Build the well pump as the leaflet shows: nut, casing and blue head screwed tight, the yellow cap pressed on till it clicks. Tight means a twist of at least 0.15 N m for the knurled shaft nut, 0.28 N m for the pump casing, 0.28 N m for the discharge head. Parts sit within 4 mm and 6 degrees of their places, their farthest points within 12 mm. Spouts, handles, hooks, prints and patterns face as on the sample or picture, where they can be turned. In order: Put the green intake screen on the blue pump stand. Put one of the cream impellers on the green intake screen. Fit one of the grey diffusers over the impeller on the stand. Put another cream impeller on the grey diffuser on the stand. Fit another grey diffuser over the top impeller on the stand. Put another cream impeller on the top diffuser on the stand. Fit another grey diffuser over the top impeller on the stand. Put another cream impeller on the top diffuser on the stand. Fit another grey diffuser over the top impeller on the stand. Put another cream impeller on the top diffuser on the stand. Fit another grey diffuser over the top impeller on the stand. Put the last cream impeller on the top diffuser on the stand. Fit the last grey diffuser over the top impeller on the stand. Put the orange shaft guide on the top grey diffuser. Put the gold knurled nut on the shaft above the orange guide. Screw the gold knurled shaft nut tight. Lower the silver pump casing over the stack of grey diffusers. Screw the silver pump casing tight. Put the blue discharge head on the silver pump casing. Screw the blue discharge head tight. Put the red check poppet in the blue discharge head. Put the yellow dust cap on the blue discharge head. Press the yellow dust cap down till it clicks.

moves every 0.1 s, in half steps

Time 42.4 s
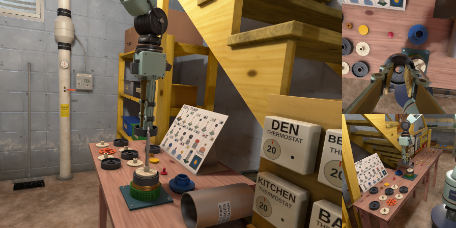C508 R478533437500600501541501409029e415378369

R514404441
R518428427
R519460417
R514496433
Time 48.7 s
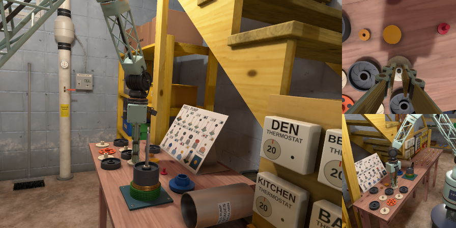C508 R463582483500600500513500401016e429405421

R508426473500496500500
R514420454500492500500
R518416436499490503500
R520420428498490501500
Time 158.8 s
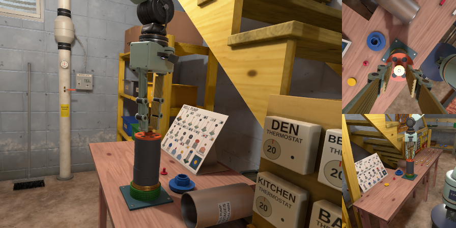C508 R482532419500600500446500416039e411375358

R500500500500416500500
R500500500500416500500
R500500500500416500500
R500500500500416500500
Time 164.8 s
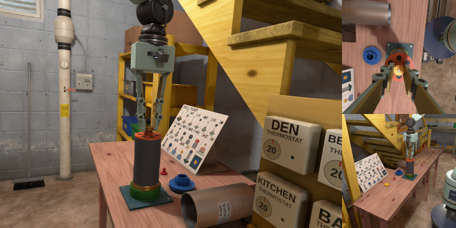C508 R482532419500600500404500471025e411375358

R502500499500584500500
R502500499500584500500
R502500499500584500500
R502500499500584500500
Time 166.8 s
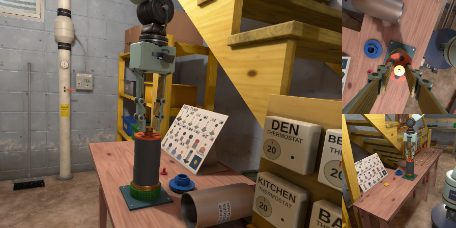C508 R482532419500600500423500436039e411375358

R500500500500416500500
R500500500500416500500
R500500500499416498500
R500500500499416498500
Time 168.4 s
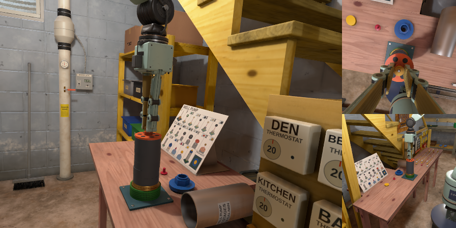C508 R482532419500600500541500409026e411375358

R500500500500586500500
R500500500500584500500
R500500500500584500500
R500500500500584500500
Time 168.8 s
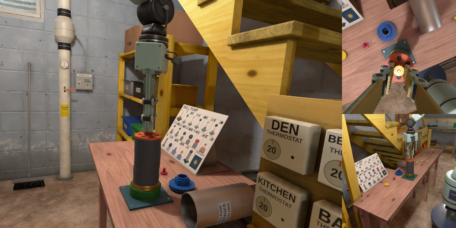C508 R482532418500600500480500402025e411375358

R500500500500584500500
R500500500500584500500
R500500500500584500500
R501500502500584500500
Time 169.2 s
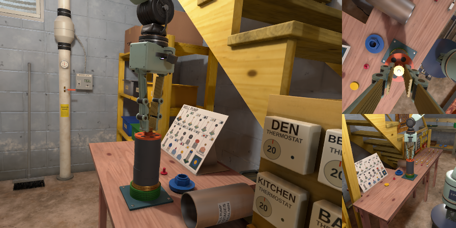C508 R482532418500600500427500432025e411375358

R501500502500584500500
R501500502500562500500
R501500502500530500500
hold
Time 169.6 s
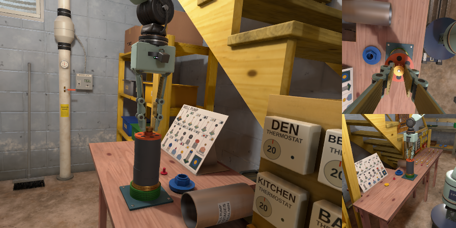C508 R482532418500600500407500462025e411375358

hold
R501500502500504500500
R501500502500532500500
R501500502500564500500
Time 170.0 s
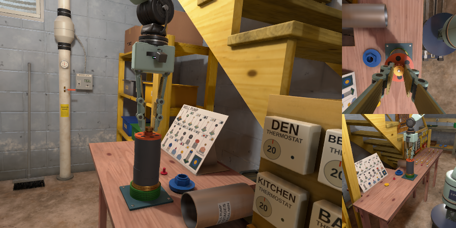C508 R482532418500600500403500477025e411375358

R501500502500580500500
R501500502500582500500
R501500502500582500500
R501500502500584500500
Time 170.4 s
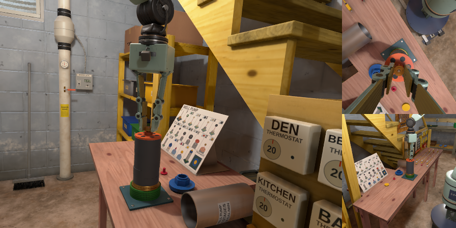C508 R482532418500600500407500536025e411375358

R501500502500576500500
R501500502500546500500
hold
hold
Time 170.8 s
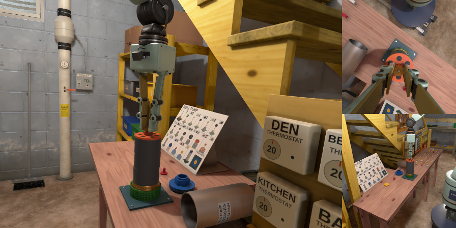C508 R482532418500600500420500561025e411375358

R503500501500500500513
R503500501500490500500
R503500501500474500500
R501500502500448500500
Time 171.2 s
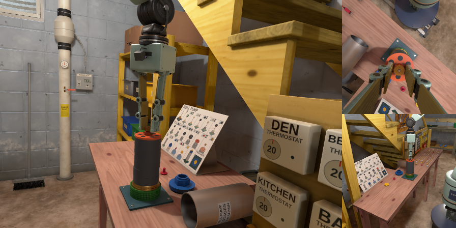C508 R482532418500600500414500550039e411375358

R500500500500428500500
R500500500502418499500
R500500500502416499500
R500500500500416500500
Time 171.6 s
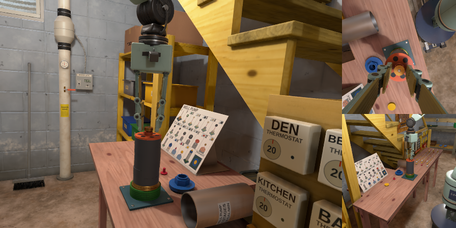C508 R482532418500600500400500493039e411375358

R500500500500418500500
R500500500500418500500
R500500500500418500500
R500500500500416500500
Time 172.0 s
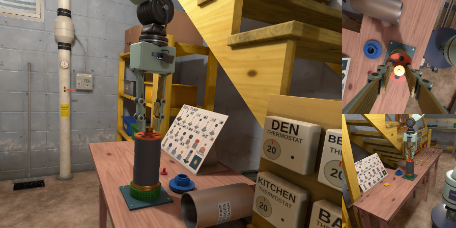C508 R482532419500600500422500438039e411375358

R500500500500416500500
R500500500500418500500
R500500500500418500500
R500500500500420500478
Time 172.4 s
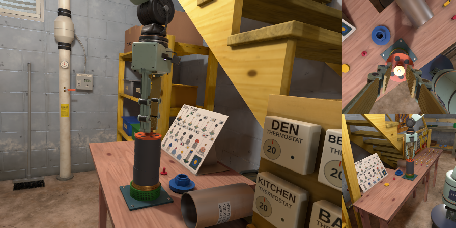C508 R482532418500600500472500404039e411375358

R500500500500438500500
R500500500500468500500
R500500500500516500500
R500500500499560498500
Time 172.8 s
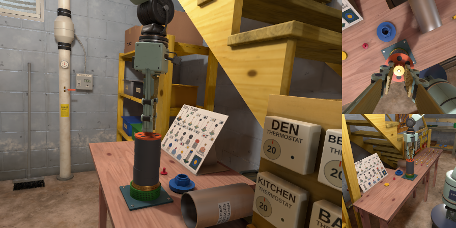C508 R482532418500600500481500402028e411375358

R500500500500582500500
R500500500500586500500
R500500500500586500500
R500500500500584500500
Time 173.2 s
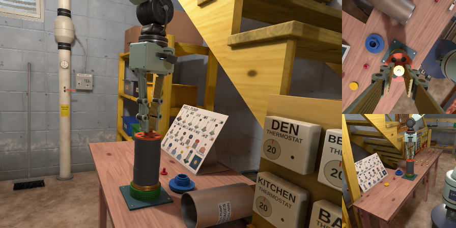C508 R482532418500600500428500431027e411375358

R501500502500586500500
R501500502500568500500
R501500502500536500500
hold
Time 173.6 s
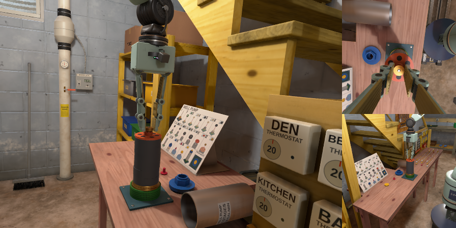C508 R482532418500600499408500462027e411375359

hold
R502500499502522499500
R502500499502538499500
R501500502500532500500
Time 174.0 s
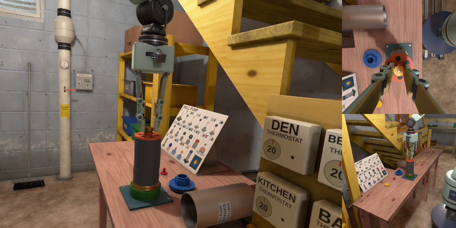C508 R482532418500600500403500474027e411375358

R501500502
hold
hold
R501500502502518499500
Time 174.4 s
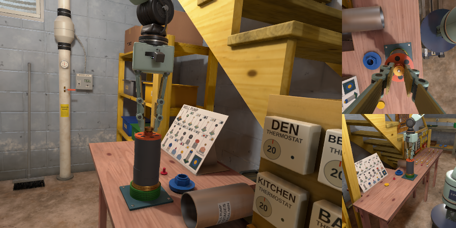C508 R482532418500600500402500481027e411375358

R501500502502534499500
R501500502500528500500
R503500501500512500500
hold
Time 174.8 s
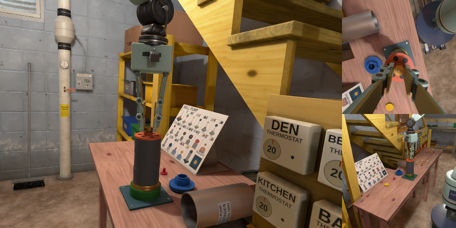C508 R482532419500600500400500498026e411375358

hold
R502500499500532500500
R502500499500566500500
R501500502500586500500
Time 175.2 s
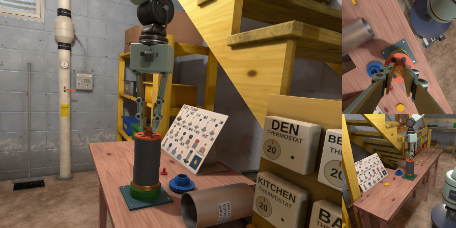C508 R482532418500600500403500526026e411375358

R501500502499590498500
R503500501499568498500
R502500499500536500500
hold
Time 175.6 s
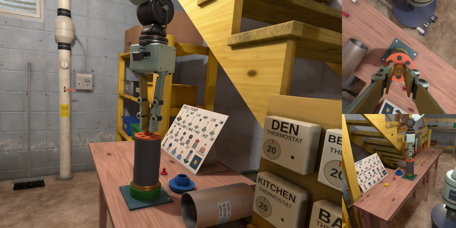C508 R482532419500600500420500560027e411375359

hold
R500498500500502500512
hold
R500500500
hold
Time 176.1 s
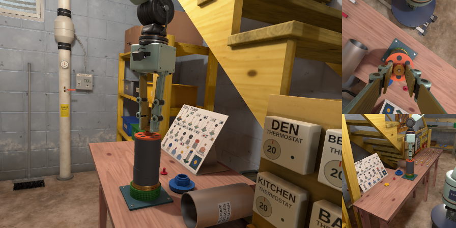C508 R482532419500600500420500561040e411375359

hold
hold
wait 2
R505474497
R512452493499494498540
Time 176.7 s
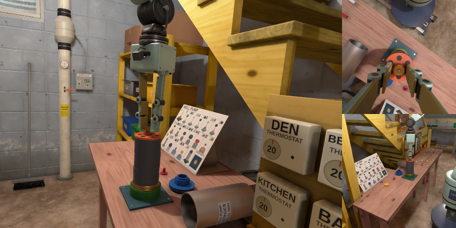C508 R483531419500600500421500561040e411375358

R518454488495470498540
R525478487491442500540
R533496485487426500540
R537500480486422499540
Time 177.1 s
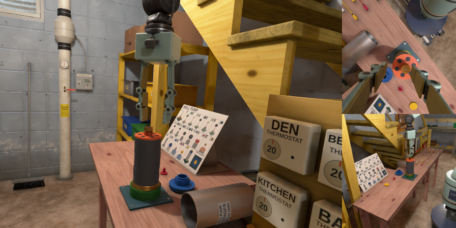C508 R487524416501600495405502530073e411375357

R541504478486422499540
R540506477486424499528
R541506478486424499500
R539504479486424496500
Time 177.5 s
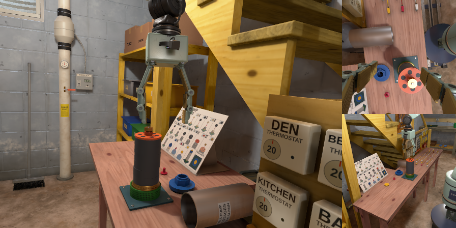C508 R496525411506599488404502474115e414376360

R541504478486422496500
R539506479486422496500
R541506478485424497500
R539506479487424498500
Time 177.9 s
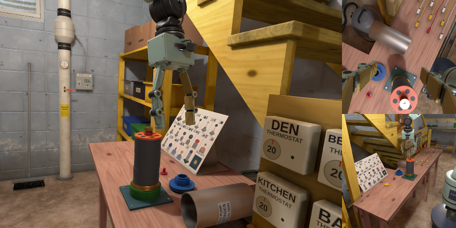C508 R504526407515598484433498426115e415376360

R537506480487424498500
R537508480486424496500
R536510483486424496500
R535512481487424498500
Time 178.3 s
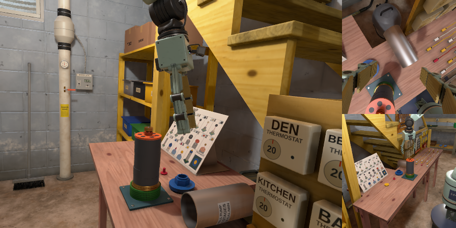C508 R511528403523596486476492403115e416376358

R531514481487424498500
R534520482487426498500
R541534478489442497500
R551550473494462497500
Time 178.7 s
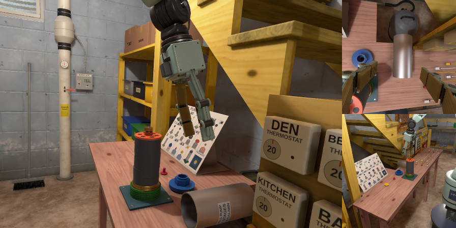C508 R519532399529595492530483406115e419376357

R554572473498482496500
R551588473499494498500
R548598475
R541592478
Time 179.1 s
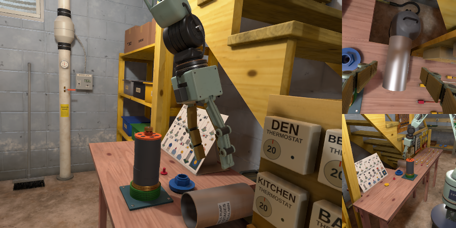C508 R529548394530595494542481411115e435382361

R530572484
R518546488
R508522494
hold
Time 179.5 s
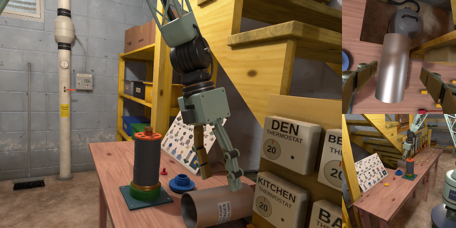C508 R535561390530595494541481411115e445387364

hold
hold
R501524502
R501550502
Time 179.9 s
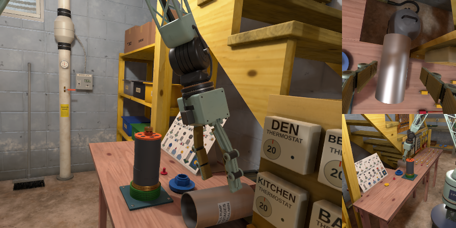C508 R535562391531595494541481411115e446387365

R503574501
R500578500
R498568501
R498548501502500499468
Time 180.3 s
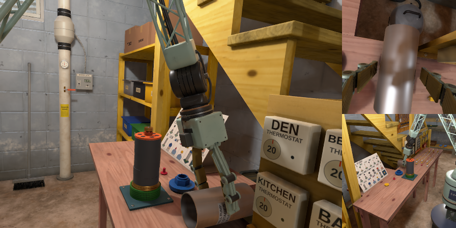C508 R535578391531595493541481411115e458395371

R500522500
hold
R499502498
hold
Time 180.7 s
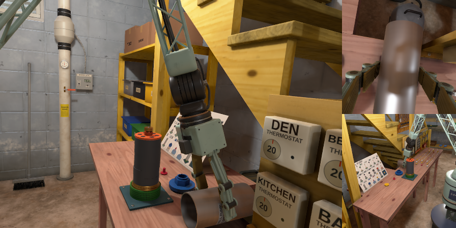C508 R535581391531595494541481411093e460396372

hold
hold
hold
R488478502
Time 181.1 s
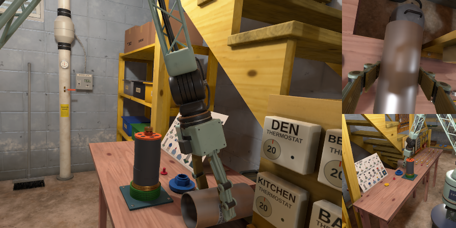C508 R535581391531595495541481411093e460396372

R474450507
R463412511
R460380510
R457370514
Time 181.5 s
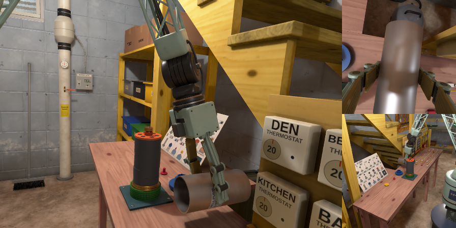C508 R529567392530595493541481411093e446388368

R461376516497496499500
R468400517480484506500
R474416516464470513500
R480426518451462515500
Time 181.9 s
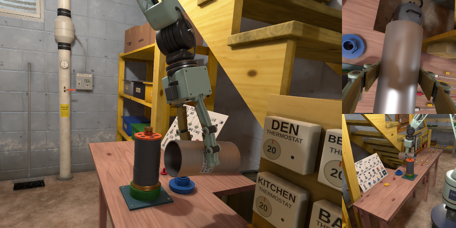C508 R521547395525595483552472419093e430381365

R480428518448460514500
R481430519451458515500
R478430519450458517500
R478430519449460518500
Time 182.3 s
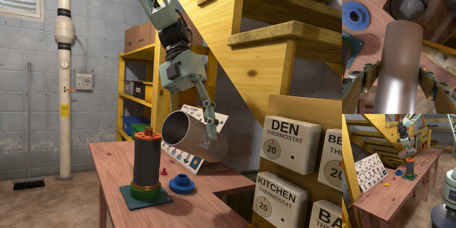C508 R516533398522587455577456453093e430384376

R479432520448460517500
R479430520448460517500
R478430519448458517500
R478430519446460518500
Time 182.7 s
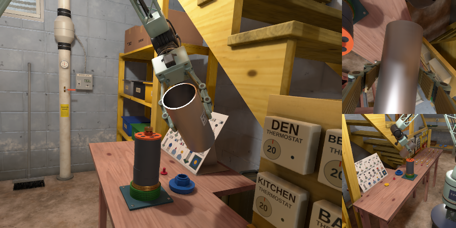C508 R512522402527571435589456490093e429388389

R478432519446460518500
R477438521447460519500
R472442520447460519500
R468448521448462517500
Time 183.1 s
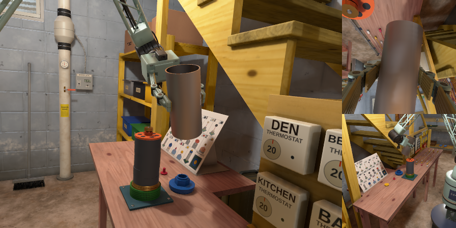C508 R507509406544544422590477538093e424390399

R461454525449464516500
R445460534464474513500
R426468540480488509500
R411484545493498504500
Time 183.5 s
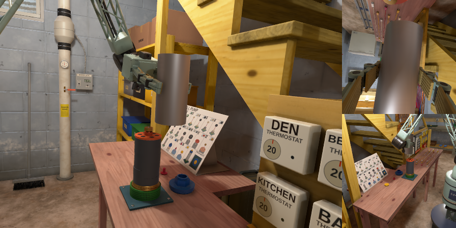C508 R496501412557527422581499559093e415391406

R411502545
R434516533
R464522517
R488516504
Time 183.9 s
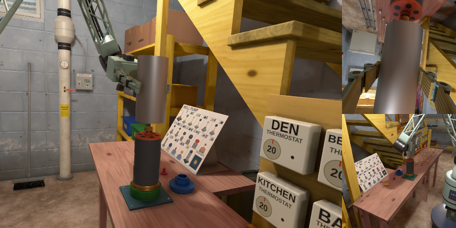C508 R482504419558526423580500560093e408393412

hold
hold
hold
R497516499
